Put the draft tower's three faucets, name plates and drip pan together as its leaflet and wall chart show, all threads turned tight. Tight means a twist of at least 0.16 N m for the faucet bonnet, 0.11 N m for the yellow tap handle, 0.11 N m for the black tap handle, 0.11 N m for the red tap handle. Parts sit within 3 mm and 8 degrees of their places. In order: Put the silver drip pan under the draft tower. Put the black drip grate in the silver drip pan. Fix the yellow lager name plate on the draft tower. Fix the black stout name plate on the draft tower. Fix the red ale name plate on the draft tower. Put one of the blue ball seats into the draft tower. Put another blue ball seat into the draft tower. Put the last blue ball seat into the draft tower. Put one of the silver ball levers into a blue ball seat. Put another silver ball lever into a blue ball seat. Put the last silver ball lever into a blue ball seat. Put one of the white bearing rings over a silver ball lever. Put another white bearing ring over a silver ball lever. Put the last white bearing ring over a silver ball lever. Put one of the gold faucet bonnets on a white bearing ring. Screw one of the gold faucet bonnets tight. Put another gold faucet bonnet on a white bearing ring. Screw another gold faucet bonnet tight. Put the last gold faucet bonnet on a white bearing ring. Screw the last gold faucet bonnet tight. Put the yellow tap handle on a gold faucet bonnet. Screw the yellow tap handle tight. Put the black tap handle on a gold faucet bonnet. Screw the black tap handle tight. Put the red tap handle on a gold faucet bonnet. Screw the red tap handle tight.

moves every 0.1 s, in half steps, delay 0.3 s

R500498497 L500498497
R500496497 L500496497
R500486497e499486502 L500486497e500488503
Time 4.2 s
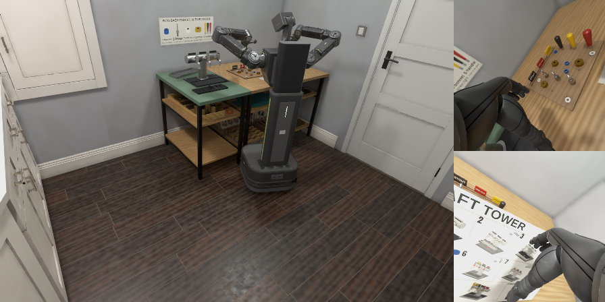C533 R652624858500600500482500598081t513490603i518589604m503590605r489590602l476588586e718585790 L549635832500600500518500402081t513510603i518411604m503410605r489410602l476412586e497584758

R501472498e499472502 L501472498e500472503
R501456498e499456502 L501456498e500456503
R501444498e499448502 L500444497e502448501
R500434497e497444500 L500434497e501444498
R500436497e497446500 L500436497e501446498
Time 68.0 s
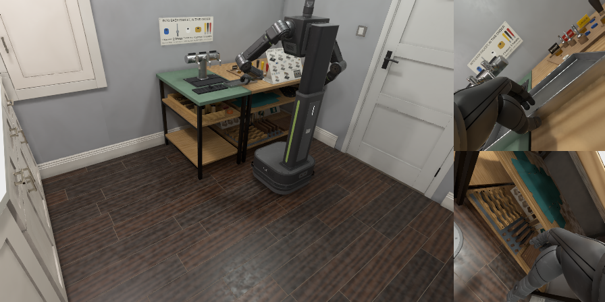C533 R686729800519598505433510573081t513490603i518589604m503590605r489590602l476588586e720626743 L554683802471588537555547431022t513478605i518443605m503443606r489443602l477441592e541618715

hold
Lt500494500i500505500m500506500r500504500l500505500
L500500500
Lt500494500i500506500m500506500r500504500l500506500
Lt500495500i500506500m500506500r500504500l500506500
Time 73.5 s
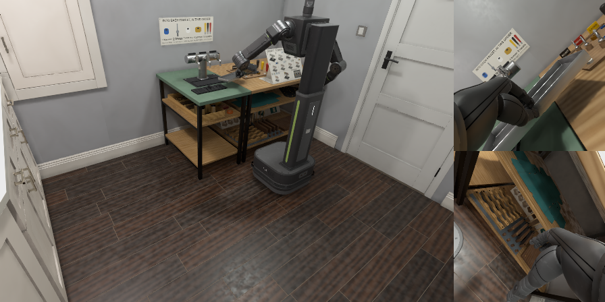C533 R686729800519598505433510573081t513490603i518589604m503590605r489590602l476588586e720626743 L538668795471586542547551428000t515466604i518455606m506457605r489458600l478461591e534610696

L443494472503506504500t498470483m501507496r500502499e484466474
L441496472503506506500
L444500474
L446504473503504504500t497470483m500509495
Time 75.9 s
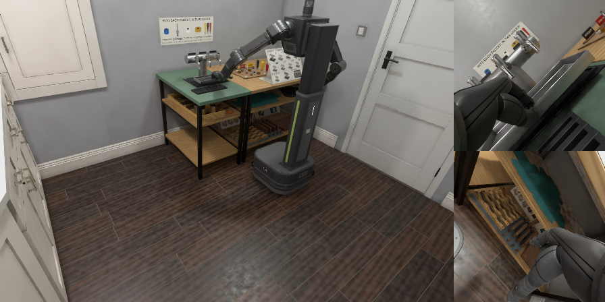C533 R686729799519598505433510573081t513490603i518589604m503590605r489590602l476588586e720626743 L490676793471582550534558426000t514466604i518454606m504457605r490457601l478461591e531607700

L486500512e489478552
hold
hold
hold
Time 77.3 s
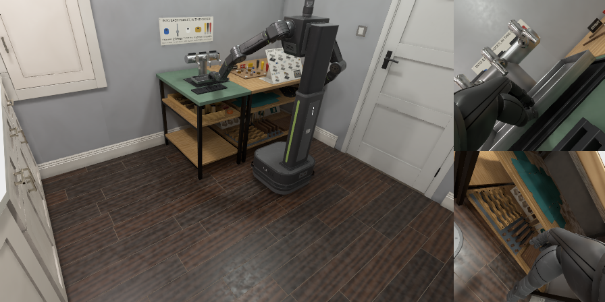C533 R686729800519598505433510573081t513490603i518589604m503590605r489590602l476588586e720626743 L484679801469579552533561428000t514466604i518454606m504457605r490457601l478460591e531606716

hold
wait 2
L502490500
L502484500
L502478500
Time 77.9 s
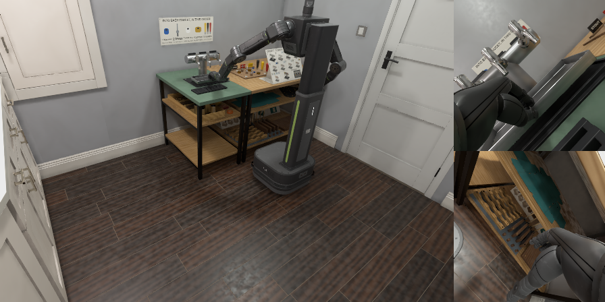C533 R686729800519598505433510573081t513490603i518589604m503590605r489590602l476588586e720626743 L484679800469579552533561428000t514466604i518454606m504457605r490457601l478460591e531606716

L502478498
L502478498
L504478497
hold
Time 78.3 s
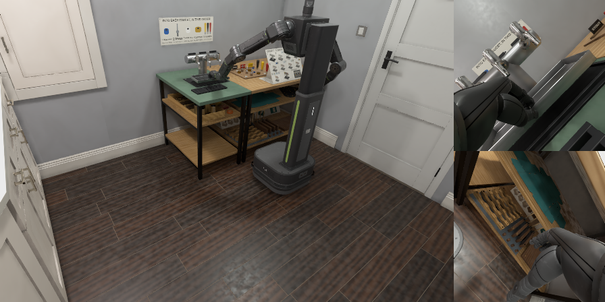C533 R686729800519598505433510573081t513490603i518589604m503590605r489590602l476588586e720626743 L485677801469579552533561428000t514466604i518454606m504457605r490457601l478460591e530605715

hold
L502492500t495472484i498520489r501502500
hold
hold
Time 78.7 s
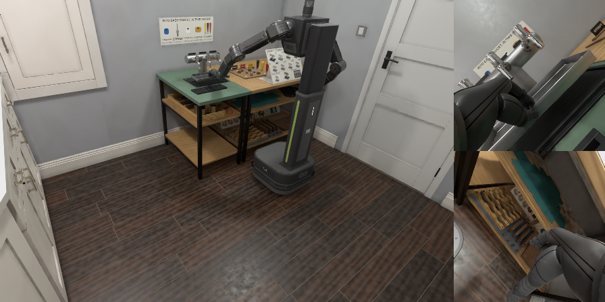C533 R686729800519598505433510573081t513490603i518589604m503590605r489590602l476588586e720626743 L485675800469579552533561428000t514466604i518455606m504457605r490456601l478460591e529603712

hold
L504514499504502499500
L504518499
L504514499502502500500
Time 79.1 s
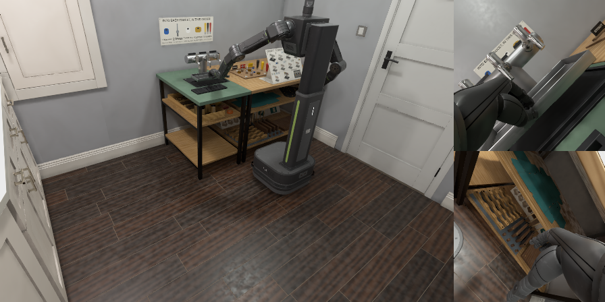C533 R686729800519598505433510573081t513490603i518589604m503590605r489590602l476588586e720626743 L484674800469579552533561428000t513466604i517454605m504457605r490456602l478460591e529603712

hold
hold
hold
L502490498
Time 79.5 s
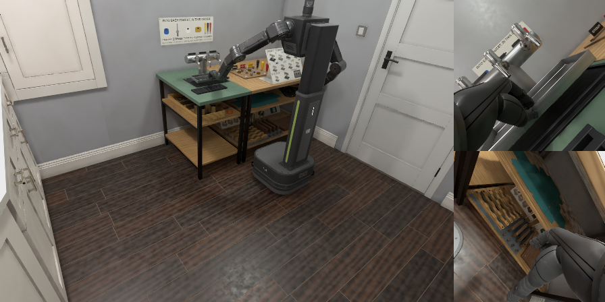C533 R686729800519598505433510573081t513490603i518589604m503590605r489590602l476588586e720626743 L485677801470579554532561428000t513466604i517455605m504457605r490456602l478460591e530605714

L502484498
L502480500
L504478499r500503499l502502499
L504478499
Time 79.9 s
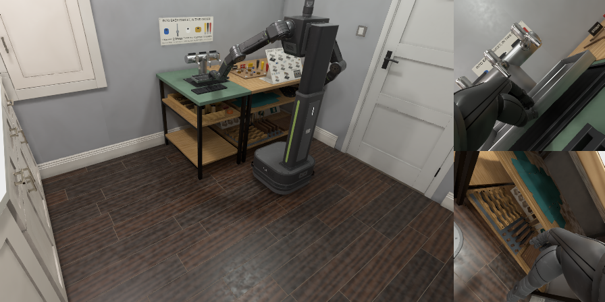C533 R686729800519598505433510573081t513490603i518589604m503590605r489590602l476588586e720626743 L485677800470579553532561428000t513466604i517454605m504457605r490456602l478460591e530605714

L502478498
hold
hold
hold
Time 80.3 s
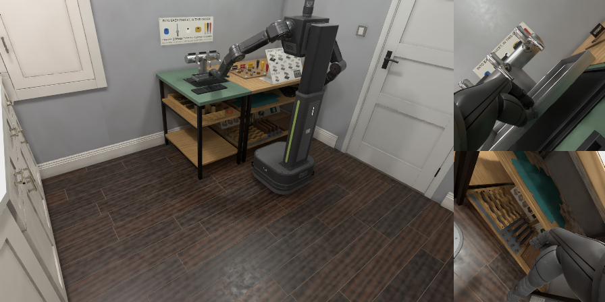C533 R686729800519598505433510573081t513490603i518589604m503590605r489590602l476588586e720626743 L485674800470579553532561428000t513466604i517454605m504457605r490457602l478460591e529603712

hold
L504516499502502500500
L506522499
hold
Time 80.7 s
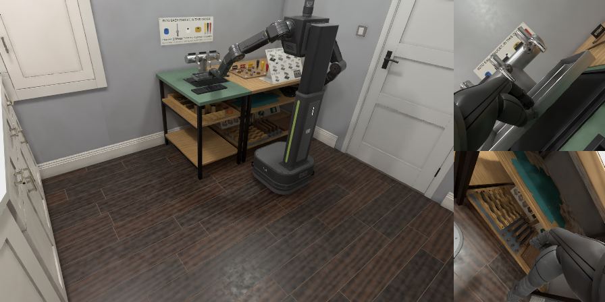C533 R686729800519598505433510573081t513490603i518589604m503590605r489590602l476588586e720626743 L485673801470579553532561428000t513466604i517454605m504457605r490457602l478460591e528602711

L504504499500502502500
hold
hold
hold
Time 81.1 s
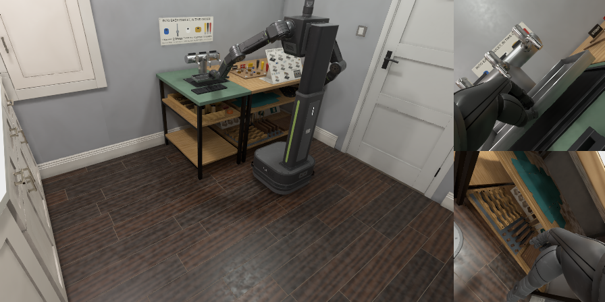C533 R686729800519598505433510573081t513490603i518589604m503590605r489590602l476588586e720626743 L485676801471579554532561428000t513466604i517454605m504457605r490457602l478461591e529604713

L502490500
L502484500
L502478500
L502478500
L504478499t496472485r500504498
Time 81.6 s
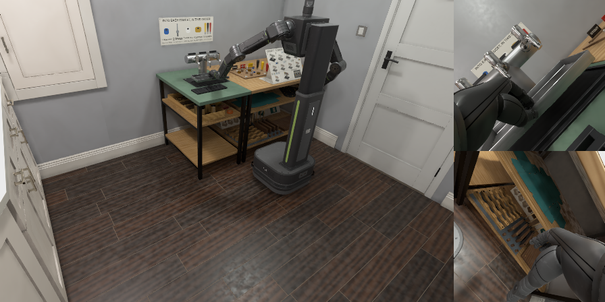C533 R686729800519598505433510573081t513490603i518589604m503590605r490590602l476588586e720626743 L485676801471579554531561427000t513466604i517454605m504457605r490457602l478461591e529604713

L504480499
L504484497
L502488498
hold
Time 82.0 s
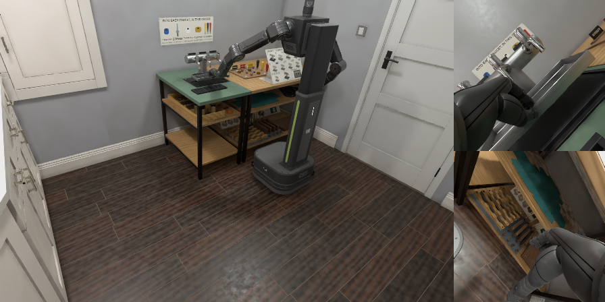C533 R686729800519598505433510573081t513490603i518589604m503590605r489590602l476588586e720626743 L485673801471579554531561427000t513466604i517454605m504457605r490457602l478461591e528602712

hold
hold
L504526497
L504532497
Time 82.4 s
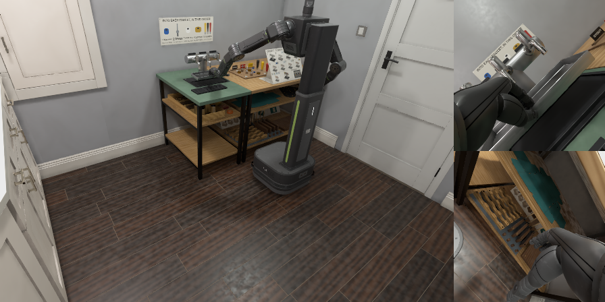C533 R686729800519598505433510573081t513490603i518589604m503590605r489590602l476588586e720626743 L485671801471579554531561427000t513466604i517455605m504457605r489458602l478461591e528601710

hold
hold
hold
L504496497
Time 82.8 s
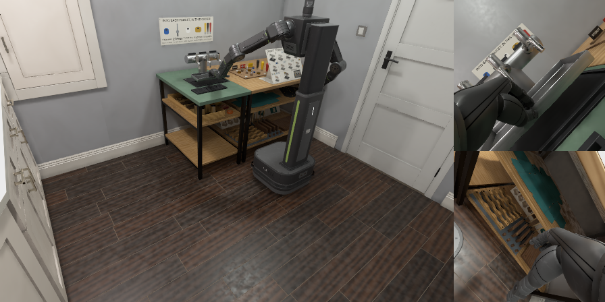C533 R686729800519598505433510573081t513490603i518589604m503590605r489590602l476588586e720626743 L485675801471579554531561427000t513466604i517455605m504457605r489458602l478461591e529604713

hold
hold
L502490498
L502484498l500501499
L502480500
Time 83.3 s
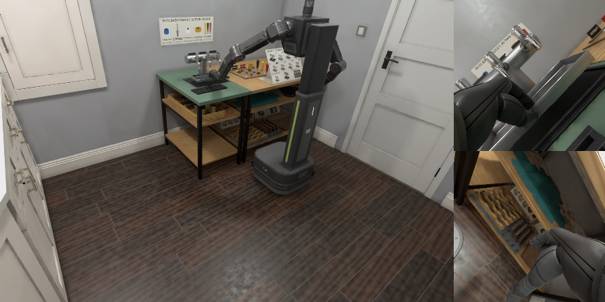C533 R686729799519598505433510573081t513490603i518589604m503590605r489590602l476588586e720626743 L485676801471579554531561427000t513466604i517455605m504457605r489458602l478461591e529604713

L502478500
L504478499
L502478500
hold
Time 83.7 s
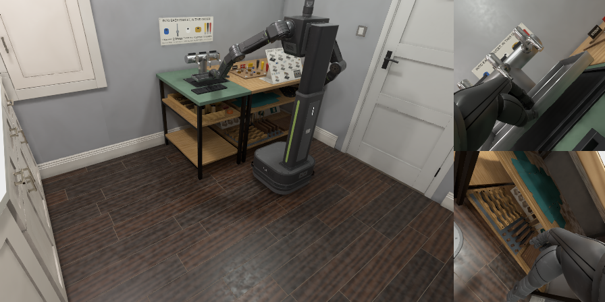C533 R686729800519598505433510573081t513490603i518589604m503590605r489590602l476588586e720626743 L485674800471579554531561427000t513466604i517455605m504457605r489458601l478461590e529603712

hold
L504494499
hold
hold
